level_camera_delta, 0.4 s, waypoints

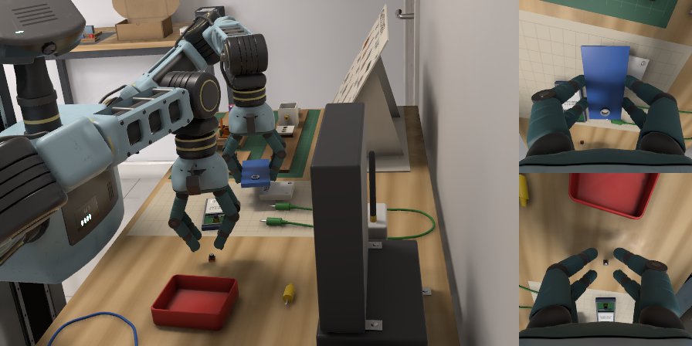R -120 462 869, 0 100 -6, -100 0 -1, 20, tips 19 -18 131, 19 19 131, -19 19 132, -19 -21 132. L -47 460 1109, -1 100 0, 100 1 0, 45, tips 19 30 130, 19 -31 131, -19 -31 131, -19 30 131. Base. Camera 517, -3 39 92, 100 9 0

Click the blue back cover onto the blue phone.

R500500500500500500497t500501500i500498500m500497500r500504500 L500507432498500501485t500463486i501554464m501553463r501447466 B500500500
